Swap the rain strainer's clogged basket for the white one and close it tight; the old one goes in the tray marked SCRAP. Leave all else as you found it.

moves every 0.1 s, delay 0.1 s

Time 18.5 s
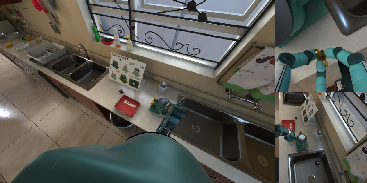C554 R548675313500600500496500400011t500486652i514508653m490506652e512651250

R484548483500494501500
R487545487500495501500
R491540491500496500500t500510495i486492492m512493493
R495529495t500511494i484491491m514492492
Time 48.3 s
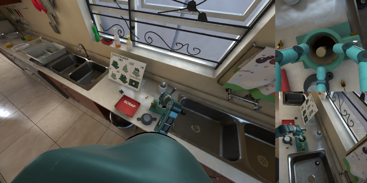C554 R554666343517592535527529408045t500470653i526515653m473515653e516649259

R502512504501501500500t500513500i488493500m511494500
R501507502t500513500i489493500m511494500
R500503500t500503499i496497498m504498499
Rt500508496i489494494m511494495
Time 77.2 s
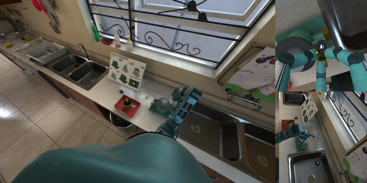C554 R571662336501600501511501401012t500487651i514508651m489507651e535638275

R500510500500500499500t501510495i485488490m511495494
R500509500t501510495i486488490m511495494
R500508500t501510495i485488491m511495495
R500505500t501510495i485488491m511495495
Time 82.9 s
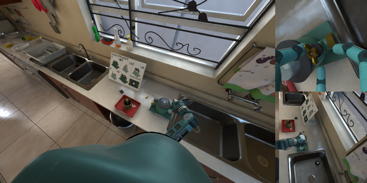C554 R573671331500591542499542409053t500462653i529517652m471517652e523648254

R511500491t500502499
R506500489
R502500488t500504499
R497500489t500505499
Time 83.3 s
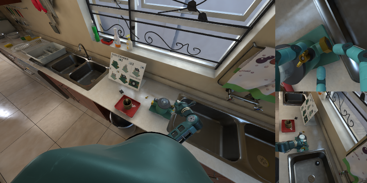C554 R576671327501591542499542409053t500462653i529517652m471517652e523648252

R493500490t500506499
R490500492t500507499
R486500494t500507499
R483500498t500505499
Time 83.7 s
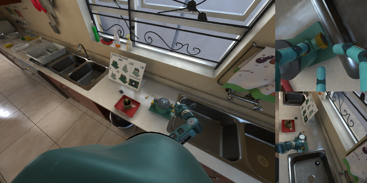C554 R574671324502591542498542409051t500466653i529517652m471517652e519649250

R481501502t500504499
R485500506t500501500
R488500509t500498500
R493501511t500496501
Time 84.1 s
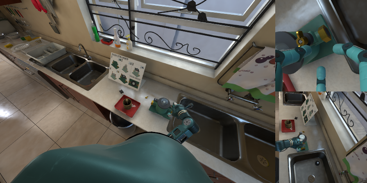C553 R568671326501591542498542409047t500472651i529517652m471517652e517650250

R498501512t500495501
R503500512t500494501
R506500511t500493502
R510500509t500493502
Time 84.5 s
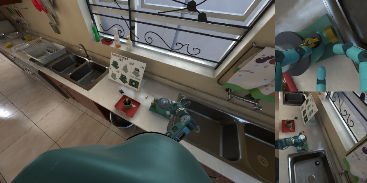C553 R568671330500591542499542409049t500469652i529517652m471517652e519649252

R514500506t500494502
R516500502
R515500499
R510500498
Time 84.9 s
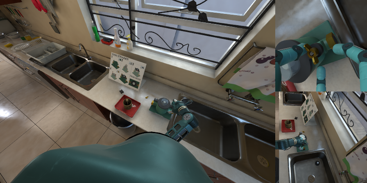C554 R573671331500591542499542409053t500463654i529517652m471517652e523648254

Rt500501499
Rt500503499
hold
Rt500504499
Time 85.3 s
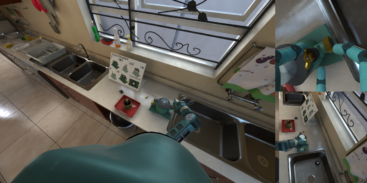C554 R574671331501591542499542409053t500463653i529517652m471517652e523648254

R501500498t500504499
R504500495t500505499
R506500492t500505499
R505500490t500505499
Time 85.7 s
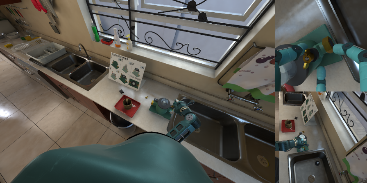C554 R575671329501591542499542409052t500465653i529517652m471517652e523648253

R502500488t500505499
R498500488
R494500489
R490500492
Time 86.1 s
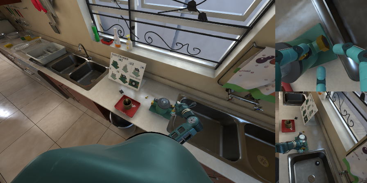C554 R575671325501591542499542409050t500466653i529517652m471517652e521649251

R487500494
R484500498
R483500502
R486499506t500499500
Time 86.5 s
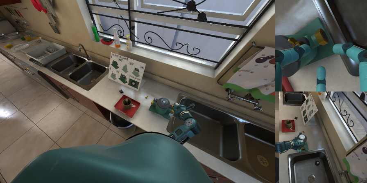C554 R571671324501591542498542409048t500470652i529517652m471517652e517650250

R488500509
R493500511t500496500
R497500512t500496501
R502500512t500495501
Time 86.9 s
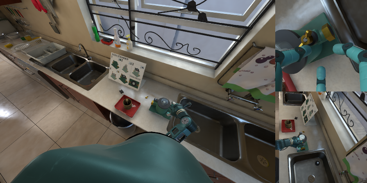C553 R567671328501591542499542409047t500471651i529517652m471517652e517650251

R506500512t500493502
R510500509t500493502
R513500506t500494502
R515500502t500495501
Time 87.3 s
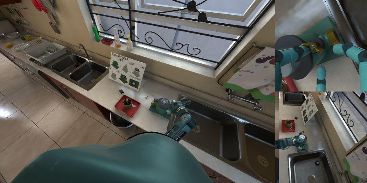C554 R570671331500591542499542409050t500467652i529517652m471517652e521649253

R516500498
R514500494
R512500491t500501500
R508500490t500503500
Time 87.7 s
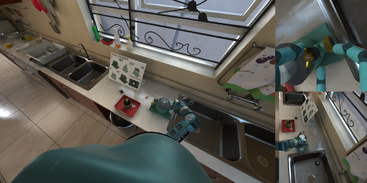C554 R575671329501591542499542409054t500461653i529517652m471517652e523648253

R503500489
R498500488t500505499
R494500489t500506499
R490500492t500507498
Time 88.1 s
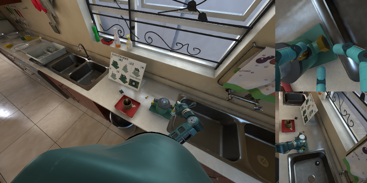C554 R575671325501591542499542409053t500462653i529517652m471517652e522649251

R487501494t500507498
R484501497t500505499
R482501501t500504499
R485499506t500501500
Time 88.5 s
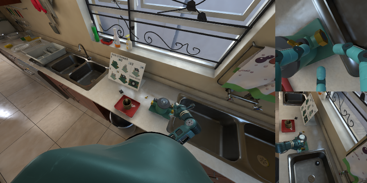C554 R571672324501591542498542409049t500469652i529517652m471517652e517650250

R487500509
R492500511t500497501
R497500512t500496501
R502500512t500495501
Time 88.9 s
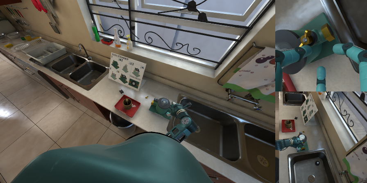C553 R567671328501591542499542409047t500472651i529517652m471517652e517650250

R505500512t500493502
R508500510t500493502
R511500507t500493502
R510500503
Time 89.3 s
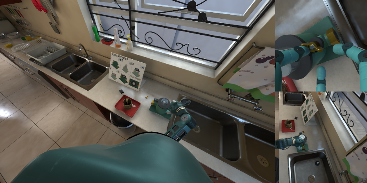C554 R570672331501591542499542409050t500467653i529517652m471517652e520649253

Rt500496501
hold
hold
Rt500499500
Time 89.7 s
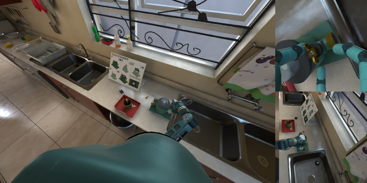C554 R571672331501591542499542409052t500464653i529517652m471517652e521649253

R502500500t500501499
R507500500
R510497499t500502499
R508486500t500502500
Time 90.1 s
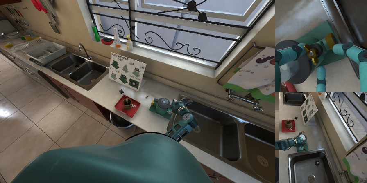C554 R572671331501591542499542409052t500464653i529517652m471517652e522648254

R501475502499499500500
R491465510497497499500t500503500
R480464518494494499500
R470471528493492499500
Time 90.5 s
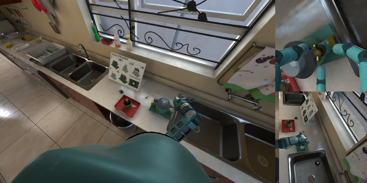C553 R570660334500592540502540408050t500466653i529517652m471517652e526646260

R464481534493492499500
R463490535493492498500
R464496532494493498500
R466501530494493499500
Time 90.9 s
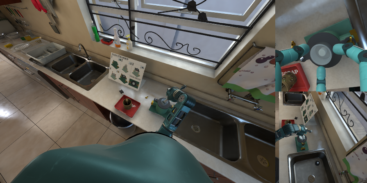C554 R554653348499596528515528405050t500467653i529517652m471517652e527642272

R466505530494493499500
R465512532494492499500
R465521533493491498500
R468530530493491498500
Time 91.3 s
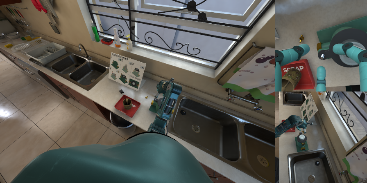C554 R542657360497598520525520405050t500467653i529517652m471517652e523638283

R472537527493491498500
R476543522494492498500
R480546519494492499500
R482547517494492499500
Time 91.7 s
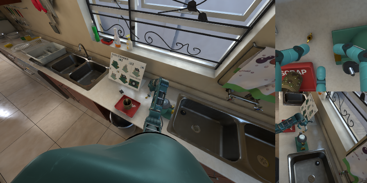C554 R530674371499600508537508407050t500467653i529517652m471517652e519634290

R483544516495493498500
R487535513496495499500
R491525509498496499500
R496513505
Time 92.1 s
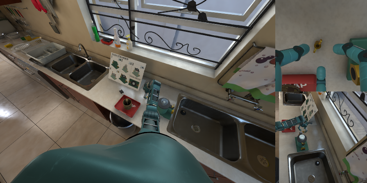C554 R524691377500600500546500411050t500467653i529517652m471517652e517628297

hold
hold
hold
hold
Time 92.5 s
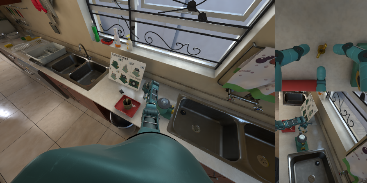C554 R523692378500600500547500412050t500467653i529517652m471517652e517628298

R500501500t500501499
R500507500t500506499i497498500m504498500
R500513499499501500500t500505500
R501515499t500504500i497498500m504498500
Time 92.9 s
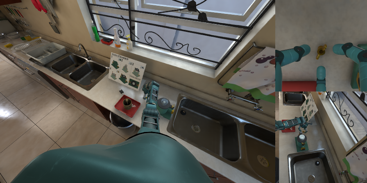C554 R523696377500600499546499411043t500472652i527515652m474515652e517628298

R501513499500501500500t500504500i497498500m504498500
R500508500t500505500i497498500m504498500
R500503500i497498500m504498500
Rt500504500i497498500m504498500
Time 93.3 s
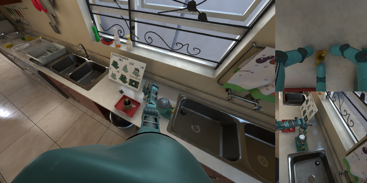C554 R523699377500600500545500411034t500477652i523513652m478512652e517627299

Rt500504500i497498500m504498500
Rt500504500i497498500m504498500
Rt500504500i497498500m504498500
Rt500504500i497498500m504498500
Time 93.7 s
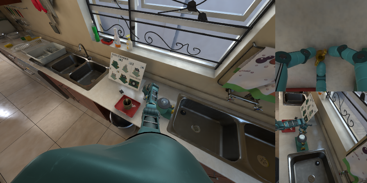C554 R524699377500600500545500411024t500482652i520511652m483510652e517627298

Rt500504500i497498500m504498500
Rt500504500i497498500m504498500
Rt500502500i497498500m504497500
Rt500499500i496498500m501500500
Ri496498500
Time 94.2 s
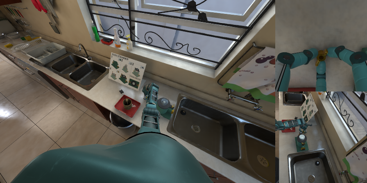C553 R524698377500600500545500411019t500484653i517510653m485509653e517627299

R500499500i496497500
R500488500i495497500
R501475498500501500500i495497500
R505463493t500506498i495497497m507496497
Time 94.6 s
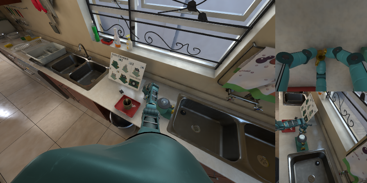C554 R523695377500600500545500411017t500482653i513508653m485509653e517629297

R510458487t500511495i490494493m513493493
R512454482t500515492i487492490m516490490
R514453479500501500500t500514493i488493492m515491491
R515453478i489493493
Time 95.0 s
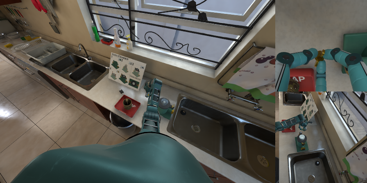C554 R528675370500600501544501410011t500485652i510506651m487507652e518633292

R516455477499501500500m514491492
R519462473m514491492
R521472470499501501500
R519488473499501501500i490493494m514490492
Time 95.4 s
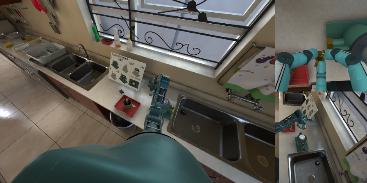C554 R536659359500600501543501410011t500485652i510506651m487507652e523634288

R515500479i490493494m514490492
R508504488t500511494i492494495m511491493
Rt500509496i495495497m509493495
Ri495495497m509492495
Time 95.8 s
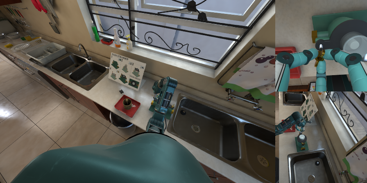C554 R539659353500600501542501409011t500484652i510506651m487507652e524636285

Ri495495497m509492495
R500501500499501500500i495495497m509492495
R501506500499505501500i495495496m509492494
R502512500500508502500i495495496m509492494
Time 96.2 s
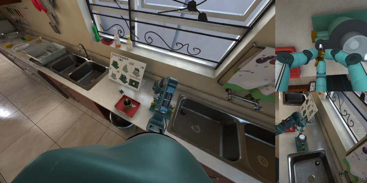C554 R539660353500600499541500409012t500484652i510506651m487507652e524636285

R501513500500506501500i495495496m509492494
R500510500500503500500i495495497m508492495
R500508500t500510495i495495497m508491495
R500508500i495495497m508491494
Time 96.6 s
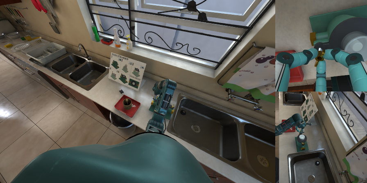C554 R540665353498600499534500406012t500484652i511506651m487507652e523638283

R500505500i495494497m508491494
Ri495494497m508491494
Ri496494497m508491495
Ri496494497m508491495
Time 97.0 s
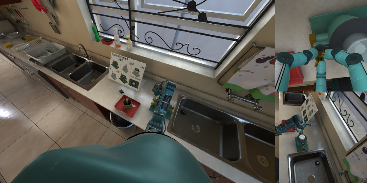C554 R540666353498600500534500406012t500484652i511506651m487507651e523638283

Rt500508496i497496498m506493496
R500501500t500503499i499499500m502498499
Rt500499500i501500500m499500500
R500501500t500499500i501501500
